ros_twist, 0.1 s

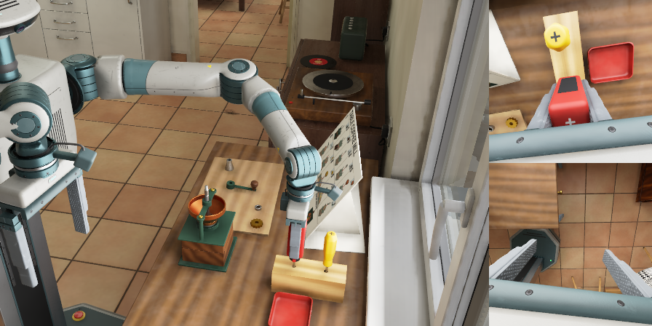R 448 -358 460, 0 0 -100, 0 -100 0, 128. L 727 159 137, -1 0 -100, 15 -99 0, 41. Base. Camera 987 -892 1080, -30 79 -54, 93 36 1

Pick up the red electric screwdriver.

right_twist: {linear: {x: 0.000, y: 0.000, z: 0.000}, angular: {x: 0.00, y: 0.00, z: 0.00}}
right_gripper: {position: 0.128}
left_twist: {linear: {x: 0.000, y: 0.000, z: 0.000}, angular: {x: 0.00, y: 0.00, z: 0.00}}
left_gripper: {position: 0.028}
cmd_vel: {linear: {x: 0.000, y: 0.000}, angular: {z: 0.00}}
